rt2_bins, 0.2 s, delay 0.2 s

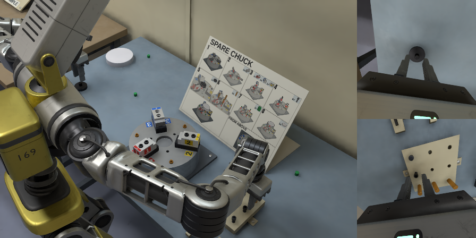R 404 -384 69, 0 0 -100, -17 99 0, 28. L 272 455 58, 0 0 -100, 16 -99 0, 34. Base. Camera -145 -853 1032, 41 61 -68, 82 -57 -1

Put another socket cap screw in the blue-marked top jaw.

0 129 128 120 127 129 130 191 128 128 128 128 128 128 176 128 128 128
